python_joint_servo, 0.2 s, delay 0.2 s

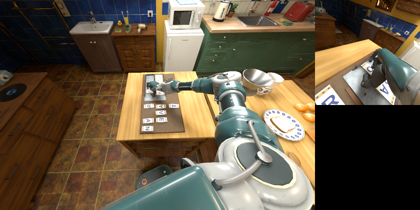R joints 68 46 -105 74 6 -5 105, 661 -178 47, 19 39 -90, 97 9 24, 27, tips 16 18 107, 16 76 107, 7 44 74, -10 40 66, -22 39 60. Torso joints 833. Base. Head -22 56. Camera 120 -32 682, 52 -21 -83, -38 -93 0
arm.servo_j([1.188, 0.807, -1.840, 1.292, 0.112, -0.087, 1.828])
arm.gripper.move(0.027)
arm.move_thumb(0.016, 0.018, 0.107)
arm.move_index(0.016, 0.076, 0.107)
arm.move_middle(0.007, 0.044, 0.074)
arm.move_ring(-0.010, 0.040, 0.066)
arm.move_little(-0.022, 0.039, 0.060)
torso.move(0.833)
base.move(0.000, 0.000, 0.000)
head.move(-0.385, 0.973)

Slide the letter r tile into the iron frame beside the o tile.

arm.servo_j([1.266, 0.769, -1.955, 1.130, -0.035, 0.429, 1.661])
arm.move_ring(-0.010, 0.041, 0.065)
arm.move_little(-0.021, 0.039, 0.059)
